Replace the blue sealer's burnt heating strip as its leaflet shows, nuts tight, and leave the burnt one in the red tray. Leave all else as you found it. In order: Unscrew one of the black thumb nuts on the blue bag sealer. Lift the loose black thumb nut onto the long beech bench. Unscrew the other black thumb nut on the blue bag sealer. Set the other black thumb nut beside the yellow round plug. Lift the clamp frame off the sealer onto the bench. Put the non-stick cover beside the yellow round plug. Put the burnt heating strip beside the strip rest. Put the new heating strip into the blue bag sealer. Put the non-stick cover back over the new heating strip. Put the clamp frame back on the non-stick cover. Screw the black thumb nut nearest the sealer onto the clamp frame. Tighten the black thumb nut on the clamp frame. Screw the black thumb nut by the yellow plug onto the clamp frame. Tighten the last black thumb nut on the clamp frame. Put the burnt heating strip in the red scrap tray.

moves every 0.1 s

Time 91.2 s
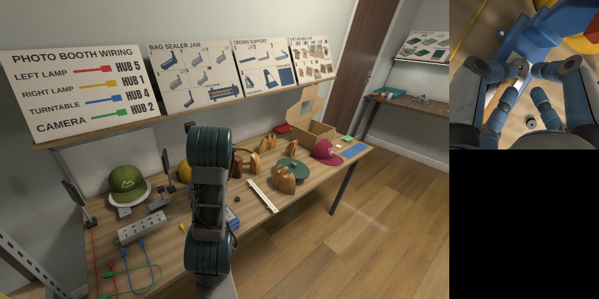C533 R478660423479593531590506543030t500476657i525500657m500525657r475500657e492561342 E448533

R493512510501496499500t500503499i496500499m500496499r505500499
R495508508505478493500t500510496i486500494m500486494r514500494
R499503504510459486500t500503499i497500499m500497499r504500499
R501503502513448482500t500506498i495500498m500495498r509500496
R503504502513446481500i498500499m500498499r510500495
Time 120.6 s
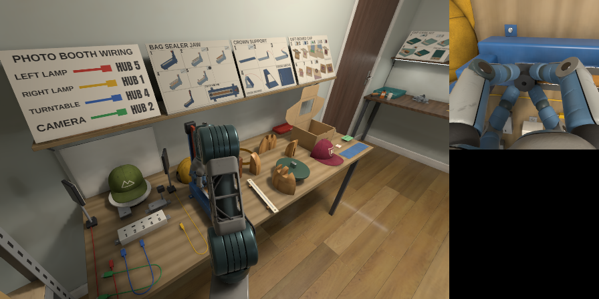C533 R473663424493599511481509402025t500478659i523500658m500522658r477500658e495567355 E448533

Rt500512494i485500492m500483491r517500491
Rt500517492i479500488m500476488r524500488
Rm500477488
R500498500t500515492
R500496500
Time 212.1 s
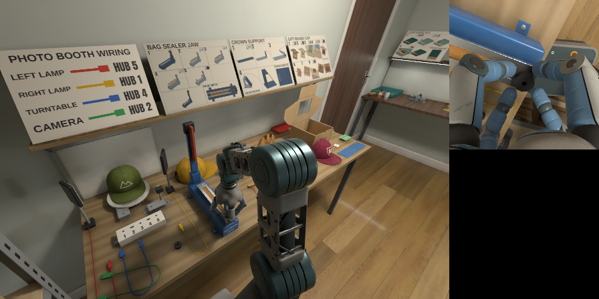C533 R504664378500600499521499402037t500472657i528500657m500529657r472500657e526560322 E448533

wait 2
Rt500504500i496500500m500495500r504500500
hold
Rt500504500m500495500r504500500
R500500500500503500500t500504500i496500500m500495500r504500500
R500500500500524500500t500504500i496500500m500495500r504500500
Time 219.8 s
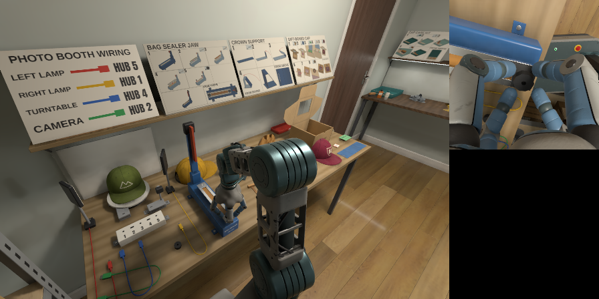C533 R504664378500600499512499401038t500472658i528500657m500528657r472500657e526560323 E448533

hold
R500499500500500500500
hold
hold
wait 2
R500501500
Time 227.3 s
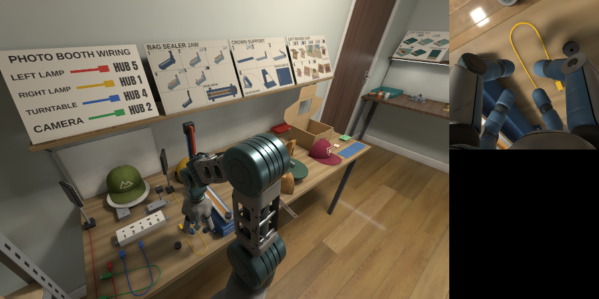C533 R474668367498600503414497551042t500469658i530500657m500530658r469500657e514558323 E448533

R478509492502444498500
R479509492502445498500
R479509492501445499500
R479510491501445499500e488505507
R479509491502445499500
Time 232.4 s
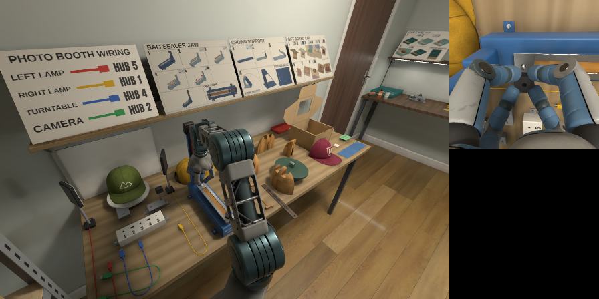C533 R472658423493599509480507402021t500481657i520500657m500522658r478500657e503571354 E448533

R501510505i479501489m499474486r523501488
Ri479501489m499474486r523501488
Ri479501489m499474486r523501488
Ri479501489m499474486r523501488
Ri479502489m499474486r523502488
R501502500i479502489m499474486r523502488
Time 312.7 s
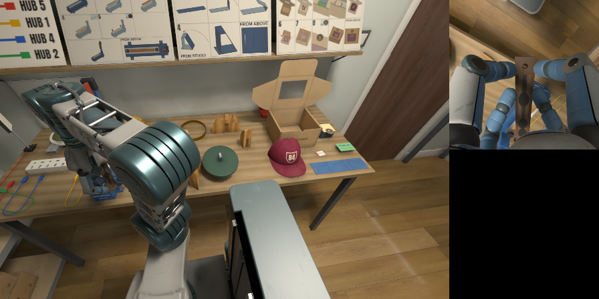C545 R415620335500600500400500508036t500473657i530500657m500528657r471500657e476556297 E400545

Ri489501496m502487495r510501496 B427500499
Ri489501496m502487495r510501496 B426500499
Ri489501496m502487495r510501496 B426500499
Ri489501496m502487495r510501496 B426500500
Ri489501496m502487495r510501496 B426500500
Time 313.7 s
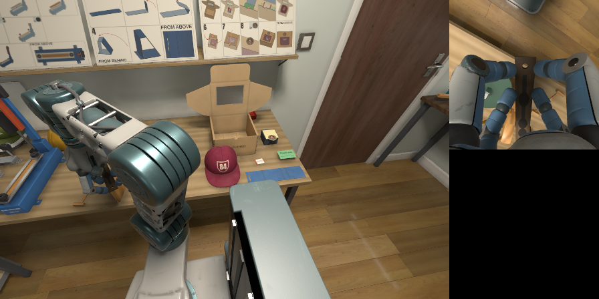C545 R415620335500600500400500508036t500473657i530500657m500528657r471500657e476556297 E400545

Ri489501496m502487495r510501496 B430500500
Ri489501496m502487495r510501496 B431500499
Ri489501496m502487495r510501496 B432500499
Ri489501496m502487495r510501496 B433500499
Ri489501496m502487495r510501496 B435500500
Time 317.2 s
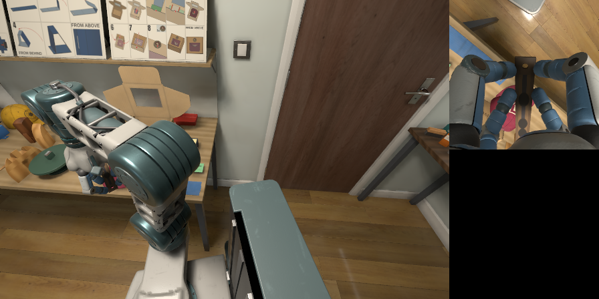C545 R415620335500600500400500508036t500473657i530500656m500528657r471500657e476556297 E400545

Ri489501496m502487495r510501496 B448497571
Ri489501496m502487495r510501496 B446496574
Ri489501496m502487495r510501496 B444496577
Ri489501496m502487495r510501496 B442496579
Ri489501496m502487495r510501496 B441496580
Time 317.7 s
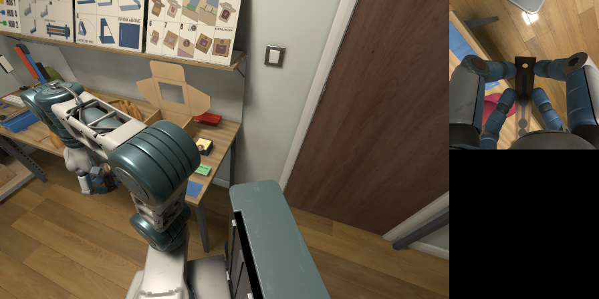C545 R415619335500600500400500508036t500473657i530500656m500528657r471500657e476556297 E400545

Ri489501496m502487495r510501496 B441495581
Ri489501496m502487495r510501496 B441495580
Ri489501496m502487495r510501496 B442496577
Ri489501496m502487495r510501496 B444496574
Ri489501496m502487495r510501496 B446496574
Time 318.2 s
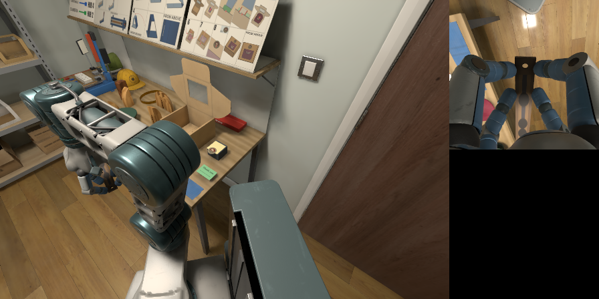C545 R415619335500600500400500508036t500473657i530500656m500528657r471500657e476556297 E400545

Ri489501496m502487495 B449496570
Ri489501496m502487495 B452496565
Ri489501496m502487495 B456497559
Ri489501496m502487495 B460497552
Ri489501496m502487495 B464498547
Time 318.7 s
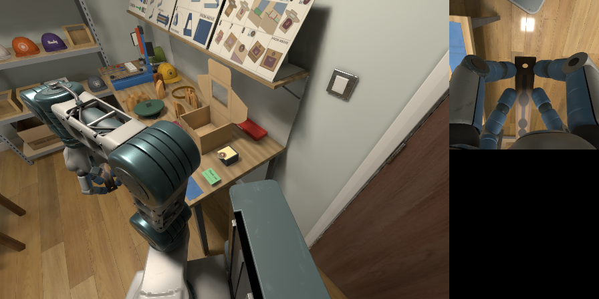C545 R415619335500600500400500508036t500473657i530500656m500528657r471500657e476556297 E400545

Ri489501496m502487495 B469498541
R500500501i489501496m502487495 B474498534
Rm502487495 B480499526
Rm502487495 B486499517
Rm502487495 B491499512
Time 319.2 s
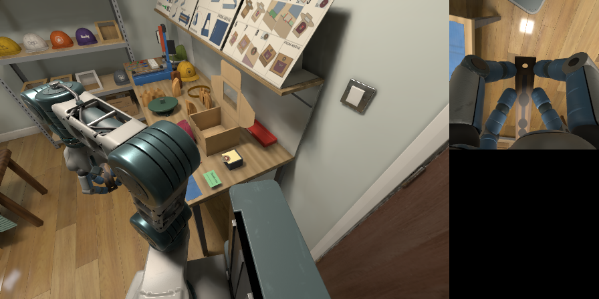C545 R415619335500600500400500508036t500473657i530500656m500528657r471500657e476556297 E400545

Rm502487495
R500500500m502487495
Rm502487495
Rm502487495
Rm502487495
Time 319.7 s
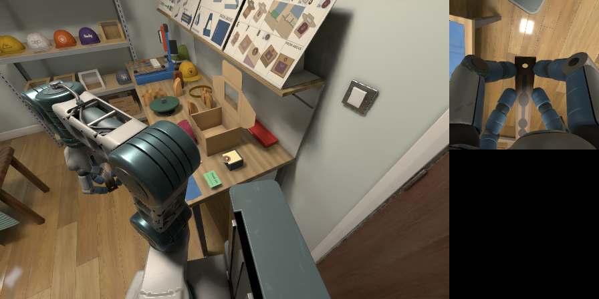C545 R415619335500600500400500508036t500473657i530500656m500528657r471500657e476556297 E400545

Rm502487495
Rm502487495
R500500500m502487495
Rm502487495
Rm502487495
Rm502487495 B500500500
R500501500m502487495
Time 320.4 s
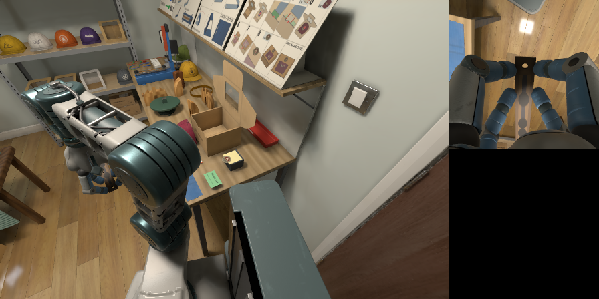C545 R415620335500600500400500508036t500473657i530500656m500528657r471500657e476556297 E400545

R500504500m502487495e500504500
R500509500m502487495e500510500
R500513500m502487495e500515500
R500517500m502487495e500519500
R500521500m502487495e500521500
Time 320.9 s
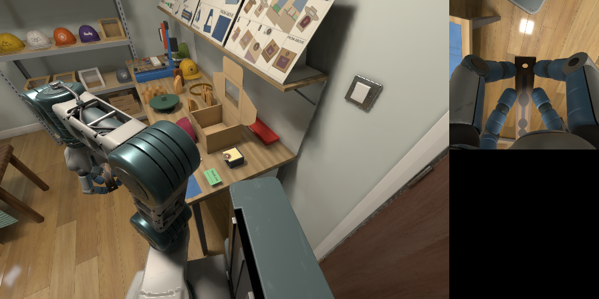C545 R415620335500600500400500508036t500473657i530500656m500528657r471500657e476556297 E400545

R500525500m502487495e500522500
R500527500m502487495e500522500
R500524500m502487495e500522500
R500523500m502487495e500522500
R500522500m502487495e500522500
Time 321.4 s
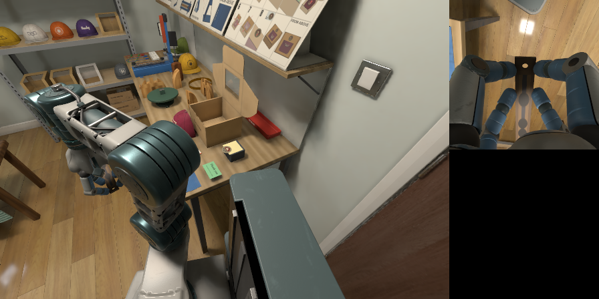C545 R415621335500600500400500508036t500473657i530500656m500528657r471500657e476556297 E400545

R500522500m502487495e500522500
R500520499m502487495e500522500
R500521499m502487495e500522500
R500522500m502487494e500521500
R500521500m502487494e500521500
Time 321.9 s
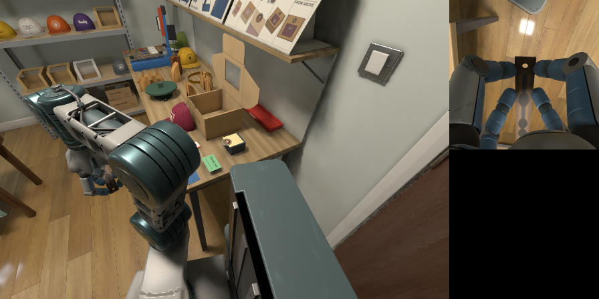C545 R415621335500600500400500508036t500473657i530500656m500528657r471500657e476556297 E400545

R500519500m502487495e500521500
R500520500m502487495e500521500
R500521500m502487495e500521500
R500522500m502487495e500521500
R500520500m502487495e500521500
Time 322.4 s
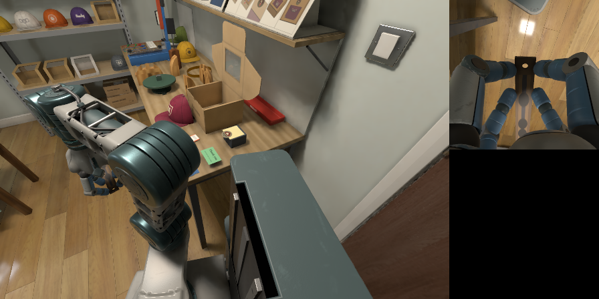C545 R415621335500600500400500508035t500473657i530500656m500528657r471500657e476556297 E400545

R500520500m502487495e500521500
R500521500m502487495e500521500
R500521500m502487495e500521500
R500520500m502487495e500521500
R500520500m502487495e500521500
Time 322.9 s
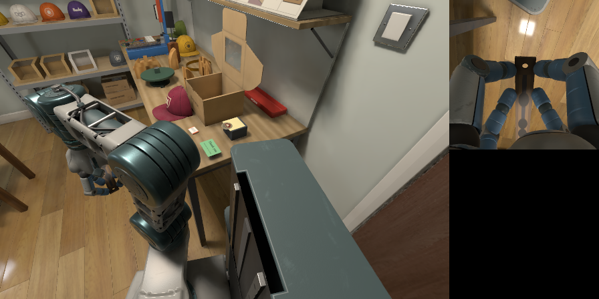C545 R415621335500600500400500508035t500473657i530500656m500528657r471500657e476556297 E400545

R500520500m502487495e500521500
R500520500m502487495e501521500
R500521500m502487495e501521500
R500520500m502487495e500521500
R500517500m502487495e500521500
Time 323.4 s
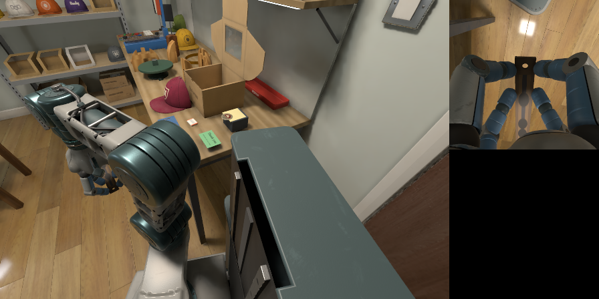C545 R415621335500600500400500508035t500473657i530500656m500528657r471500657e476556297 E400545

R500512500m502487495e500519500
R500508500m502487495e500512500
Rm502487495
Rm502487495
Rm502487495
Rm502487495
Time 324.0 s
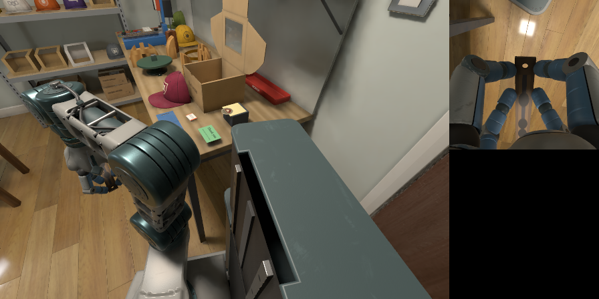C545 R415620335500600500400500508035t500473657i530500656m500528657r471500657e476556297 E400545

Rm502487495
Rm502487495
R498497492500496501500m502487495
R494492479501490502500m502487495
R490488467501484502500m502487495
R487485460501481502500m502487495
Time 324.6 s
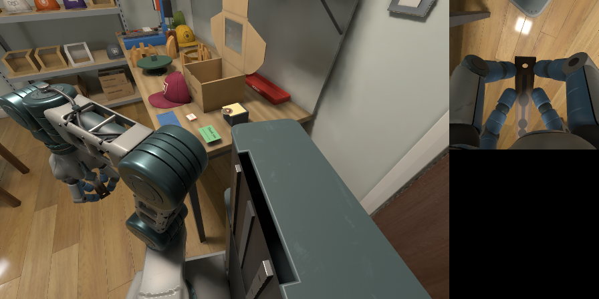C545 R412616325498600501400498491036t500473657i530500656m500528657r471500657e479557296 E400545

R487484457501479503500m502487495e508500511
R487484456501479503500m502487495e506496519
R487486456501479503500m502487495e502494523
R485487456501478503500m502487495
R486487457501478503500m502487495
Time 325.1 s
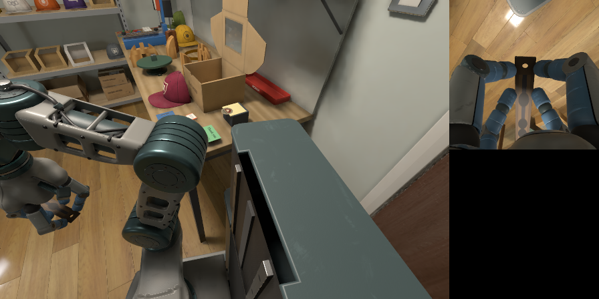C545 R405606302492600502411494454036t500473657i530500656m500528657r471500657e480558303 E400545

R486487457500479502500m502487495
R488488460500481502500m502487495
R489489464501483502500m502487495
R492492473500488502500m502487495
R496496486500494501500m502487495
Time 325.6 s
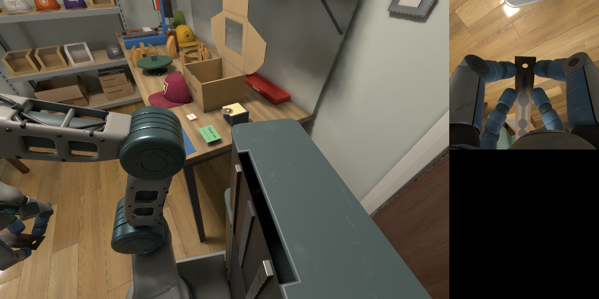C545 R400600285488599501428492431036t500473657i530500656m500528657r471500657e471558309 E400545

Rm502487495
Rm502487495
R500501500499500500500m502487495
Rm502487495
Rm502487495
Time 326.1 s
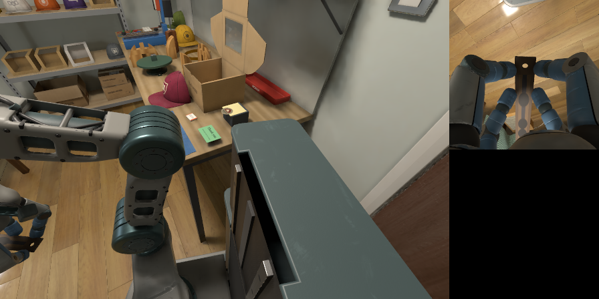C545 R400600285488599500428492431036t500473657i530500656m500528657r471500657e470558310 E400545

Rm502487495
Rm502487495 B494500500
Rm502487495 B483500500
Rm502487495 B471500499
Rm502487495 B461500498
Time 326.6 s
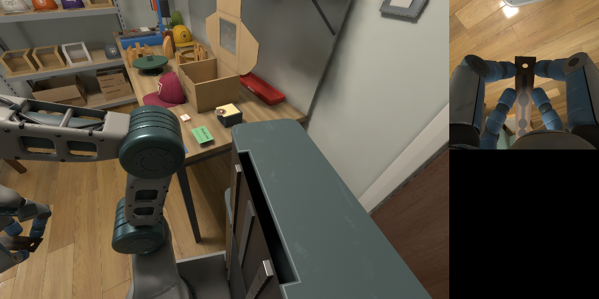C545 R400600285488599500428492431036t500473657i530500656m500528657r471500657e468558309 E400545

Rm502487495 B453500498
Rm502487495 B445500498
Rm502487495 B440500499
Rm502487495 B437500500
Rm502487495 B436500500
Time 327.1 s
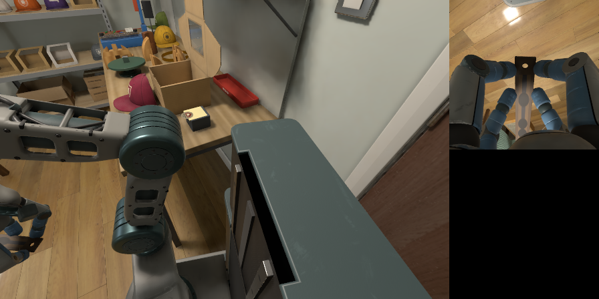C545 R400600285488599500428492431036t500473657i530500656m500528657r471500657e467558309 E400545

Rm502487495 B438500500
Rm502487495 B442500500
Rm502487495 B448500500
Rm502487495 B455500500
Rm502487495 B465500500
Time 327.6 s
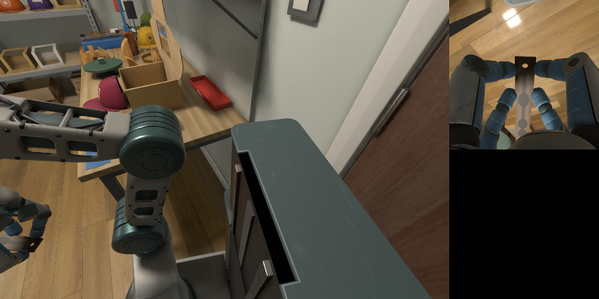C545 R400600285488599500428491431036t500473657i530500656m500528657r471500657e468558309 E400545

Rm502487495 B476500500
R499500500m502488495 B488500500
Rm502488495r511499496 B497500499
Rm502487495r511499496 B501500495
Rm502487495r511499496 B501500488
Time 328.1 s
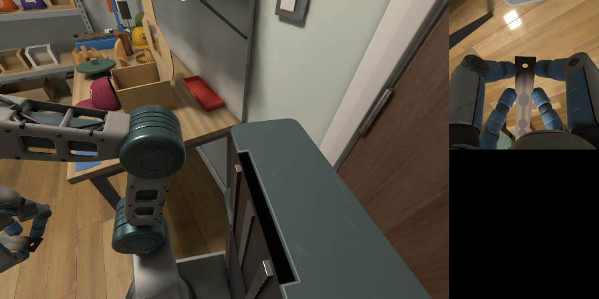C545 R400600285488599500428492431036t500473657i530500656m500528657r471500657e470558310 E400545

Ri490499496m502487495r511499496 B500500480
Ri490499496m502488495r511499496 B500500472
Ri490499496m502488495r511499496 B500500466
R500500501i489499496m502488495r511499496 B500500460
Ri489499496m502488495r511499496 B500500454
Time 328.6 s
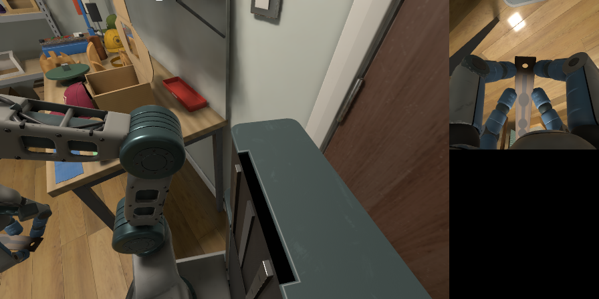C545 R400600285488599500429492431036t500473657i530500656m500528657r471500657e470558309 E400545

Ri489499496m502488495r511499496 B500500448
Ri489499496m502488495r511499496 B500500443
Ri489499496m502488495r511499496 B500500438
Ri489499496m502488495 B500500434
Ri489499496m502488495 B500500430
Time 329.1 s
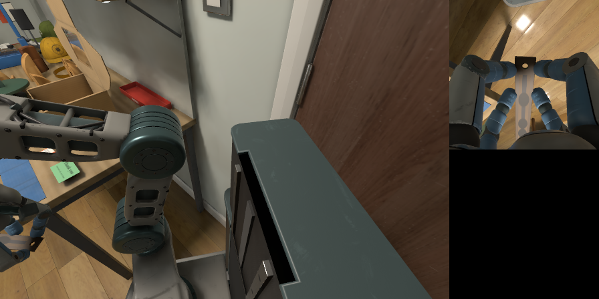C545 R400600285488599500428492431036t500473657i530500656m500528657r471500657e470558309 E400545

Ri489499496m502488495 B500500426
Ri489499496m502488495 B500500423
Ri489499496m502488495 B500500421
Ri489499496m502488495 B500500419
Ri489499496m502488495 B500500418
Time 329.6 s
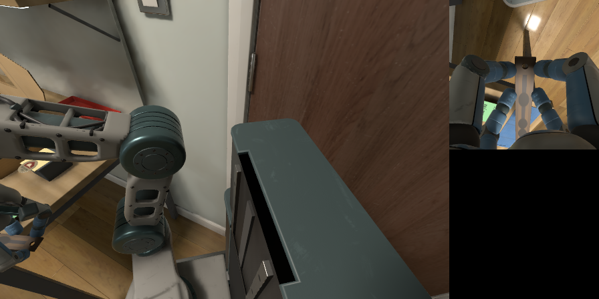C545 R400600285488599500428492431036t500473657i530500656m500528657r471500657e469558309 E400545

Ri489499496m502488495 B500500417
Ri489499496m502488495 B500500417
Ri489499496m502488495r511499495 B499500417
Rt500507497i489499496m502488495r511499495 B499500419
Ri489499496m502488495r511499495 B500500420
